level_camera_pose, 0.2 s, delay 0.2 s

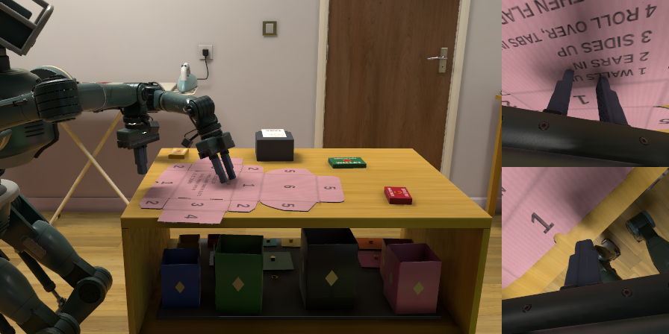R -297 432 1383, 5 100 0, -57 3 -82, 0. L -65 465 1423, 36 91 -22, 55 -1 84, 30. Base. Camera 483, 0 29 96, 100 0 0
R426608596505600500443503418000 L484616606536591478555499584030 B500500500

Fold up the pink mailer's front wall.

R426610596504600500443503418000 L484620606534592479555499584030
